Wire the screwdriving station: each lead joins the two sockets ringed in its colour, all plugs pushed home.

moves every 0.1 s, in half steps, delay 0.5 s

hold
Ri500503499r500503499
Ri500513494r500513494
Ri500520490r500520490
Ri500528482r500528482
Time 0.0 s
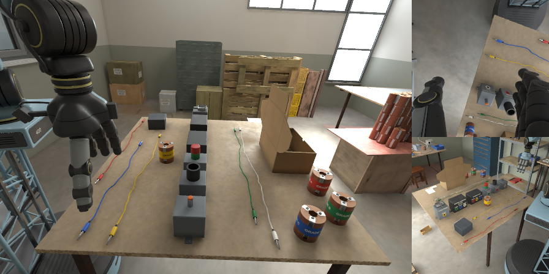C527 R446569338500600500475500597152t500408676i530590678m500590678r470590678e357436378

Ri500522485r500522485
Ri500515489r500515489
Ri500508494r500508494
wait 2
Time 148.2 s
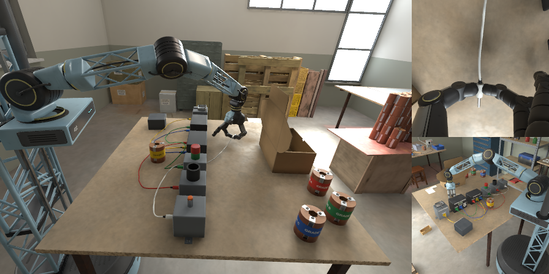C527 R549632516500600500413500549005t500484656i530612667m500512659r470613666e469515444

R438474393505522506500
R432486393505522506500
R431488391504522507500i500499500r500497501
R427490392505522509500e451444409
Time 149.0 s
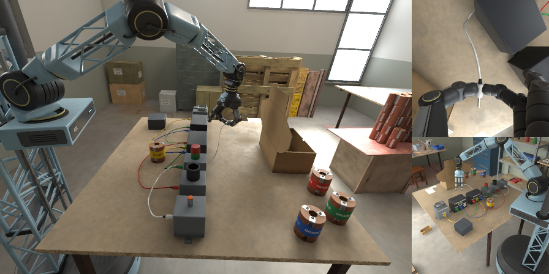C527 R531604487496600505429493570005t500484656i530598676m500512659r470597675e455481413

R375500484507524505500
R372502499507524505500
R374502508507524505500
R376504516507524505500
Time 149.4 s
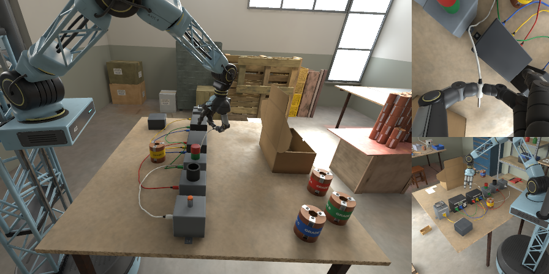C527 R514602468494599510443488581005t500484656i530596676m500512659r470595676e442468397

R382506527507524505500
R402510557507522505500
R431514586507520505500
R469520604505518503500e530510553
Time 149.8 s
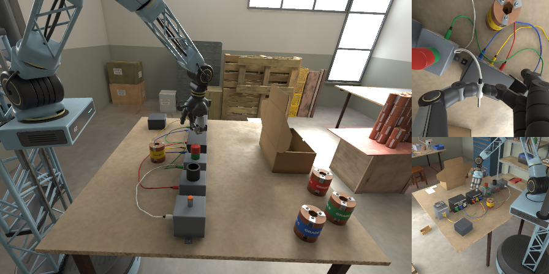C527 R488602465494599516459483589005t500484656i530595677m500512659r470595676e427455395

R496524605507518502500
R510538603507518502500e560538554
R513554604506518501500e576554551
R512574596506516501500e586570551
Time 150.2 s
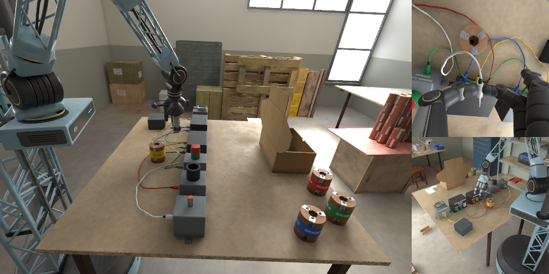C527 R465604473495598521475478594005t500484656i530595677m500512659r470595676e421448403

R513588585507514499500e584578555
R513592572506512498500e567572566
R516586560503510497500e549558579
R517560540e529538564
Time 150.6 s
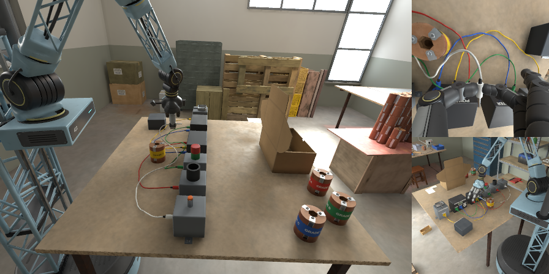C527 R463611495496597525489475596005t500484656i530595677m500512659r470595676e433456415

R515532519
R511514504502500499500
R508506501
hold
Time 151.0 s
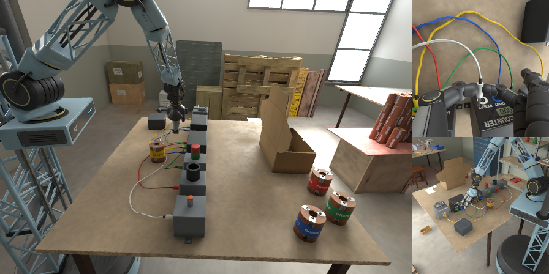C527 R466629513498596529498471596005t500484656i530595677m500512659r470595676e448471429

hold
hold
hold
R502500499
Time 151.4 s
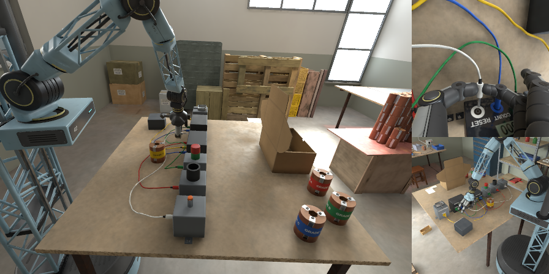C527 R468635517499596529500471596005t500484656i530595677m500512659r470595676e450474432

R506500498500502500500
R510500497
R510500497
R509500498
R510500500
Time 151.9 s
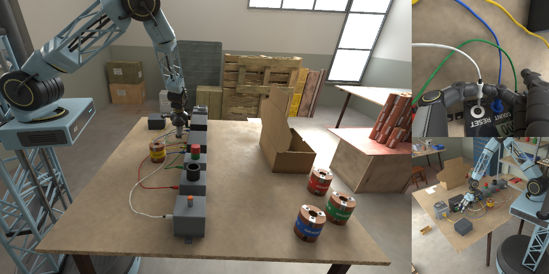C527 R469636517499596530499470596005t500484656i530595677m500512659r470595676e450474432

R511500501
R513500500
R513500500499500498500
R510500500499498496500t500518489m500470478
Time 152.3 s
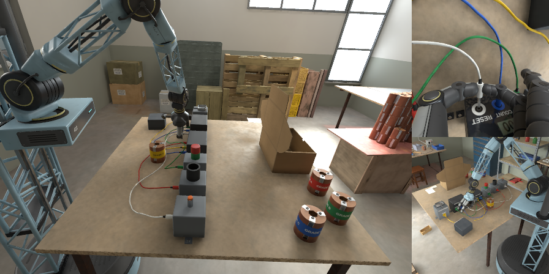C527 R471635516500595530500470595005t500484656i530595677m500512659r470595676e451475431

R510500500499494493500
R510498500500492490500
R511498501501492489500
R514498501501492489500
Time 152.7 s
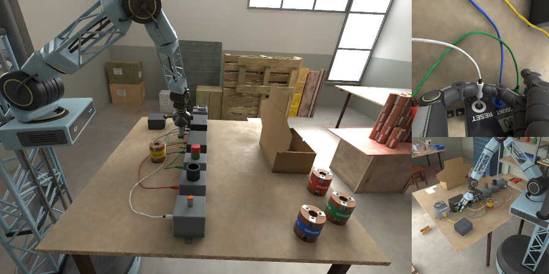C527 R473636516500596530500470596005t500484656i530595677m500512659r470595676e452476430

R517498502500492490500
R516498500501492492500
R514498501501494492500
hold
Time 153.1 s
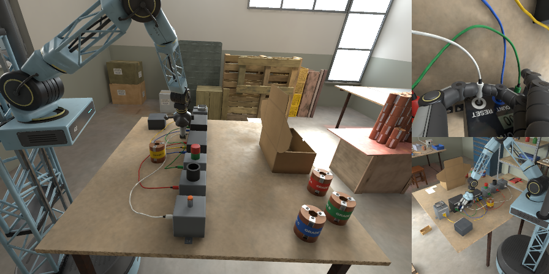C527 R475636516504595530494471595005t500484657i530595677m500512659r470595676e450474434

hold
R506498501500500500500t500516490m500473480
R503500500t500508496m500486492
R500500500t500499500m500499500
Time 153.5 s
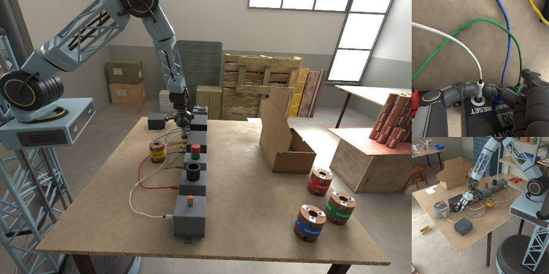C527 R477636516508595531487470595005t500484656i530595677m500512659r470595676e447471439

R497498500500498497500m500499500
R487498500499498496500t500499500m500500499
R477498501501498494500t500503499i500529481m500495497r500529482
R474500500t500511495i500524485m500482490r500524486
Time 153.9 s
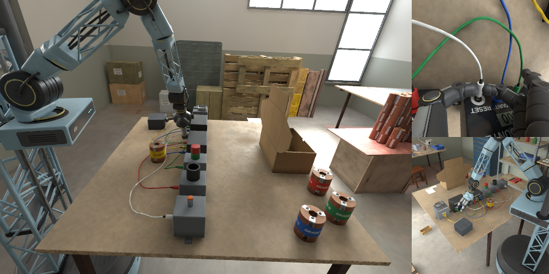C527 R477636516509595531487471595005t500484657i530595677m500512659r470595676e447471440

R480500498t500518490i500513492m500473482r500512493
R492504499t500521487i500494504m500471479r500496503
R496504501500498500500t500521487i500492505m500471479r500492506
Rt500521486i500492505m500470478r500492505
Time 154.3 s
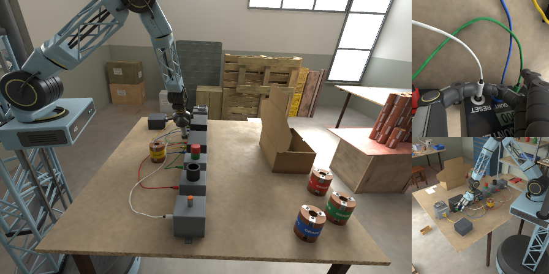C527 R475635516511595531485471595009t500482657i530595676m500514660r470595676e442467447

Ri500492505r500493504
Ri500492505r500495503
Ri500492505r500493504
Rt500520487i500493504m500469477r500493504
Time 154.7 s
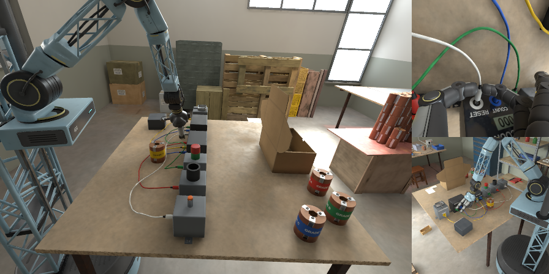C527 R473636516512594531485471594005t500484657i530612667m500512659r470613666e440466450

R504500499
R513500500
R520500499
R527498501
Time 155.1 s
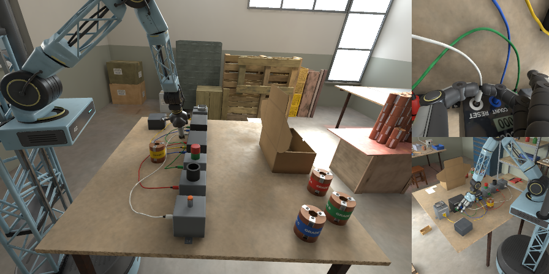C527 R472636516512594531484471594003t500486657i530603673m500512660r470605671e440466450

R534498500
R541498500
R536500499
hold
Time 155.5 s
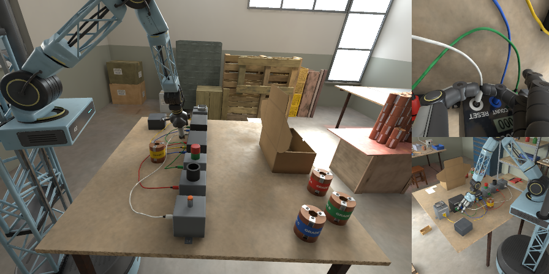C527 R473636516511594531484471594003t500486657i530597676m500512660r470599675e442467448

R524500501
hold
hold
R514500501
